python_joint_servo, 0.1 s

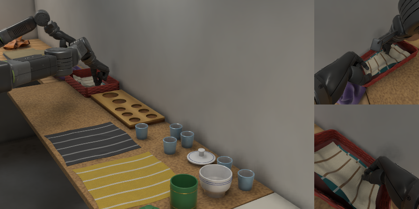R joints 98 -8 -91 35 -117 61 -118, 727 62 28, -2 15 -99, 99 -16 -4, 0, tips 15 42 126, 16 54 126, 7 45 62, -10 43 56, -22 41 51. L joints 90 35 -55 72 70 -76 11, 678 201 133, -4 -10 -99, -93 37 0, 4, tips 15 -33 124, 16 -60 125, 6 -44 75, -10 -40 66, -21 -39 60. Torso joints 165. Base. Camera -380 -1375 602, 68 65 -35, 69 -72 0
right.servo_j([1.715, -0.140, -1.582, 0.608, -2.041, 1.073, -2.062])
right.gripper.move(0.000)
right.move_thumb(0.015, 0.042, 0.126)
right.move_index(0.016, 0.054, 0.126)
right.move_middle(0.007, 0.045, 0.062)
right.move_ring(-0.010, 0.043, 0.056)
right.move_little(-0.022, 0.041, 0.051)
left.servo_j([1.569, 0.605, -0.956, 1.255, 1.230, -1.332, 0.190])
left.gripper.move(0.004)
left.move_thumb(0.015, -0.033, 0.124)
left.move_index(0.016, -0.060, 0.125)
left.move_middle(0.006, -0.044, 0.075)
left.move_ring(-0.010, -0.040, 0.066)
left.move_little(-0.021, -0.039, 0.060)
torso.move(0.165)
base.move(0.000, 0.000, 0.000)

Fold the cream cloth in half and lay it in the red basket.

right.servo_j([1.721, -0.124, -1.622, 0.661, -2.106, 1.056, -1.963])
right.move_thumb(0.017, 0.061, 0.119)
right.move_index(0.020, 0.035, 0.118)
right.move_ring(-0.010, 0.044, 0.055)
right.move_little(-0.021, 0.041, 0.051)
left.move_index(0.016, -0.061, 0.125)
left.move_ring(-0.011, -0.040, 0.066)
